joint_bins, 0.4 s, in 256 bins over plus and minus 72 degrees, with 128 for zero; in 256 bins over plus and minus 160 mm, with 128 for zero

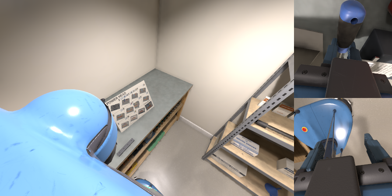R joints 5 -42 108 0 -66 0, 140 -221 737, 0 0 -100, -9 -100 0, 94. L joints 74 34 52 16 -82 103, 293 744 866, 28 -1 -96, 3 100 0, 27. Torso joints 754. Base. Head 40 45. Camera 93 53 1683, 54 45 -71, 64 -77 0

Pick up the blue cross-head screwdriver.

128 128 128 128 128 128 255 128 126 145 128 113 132 0 128 128 128 128 128 128
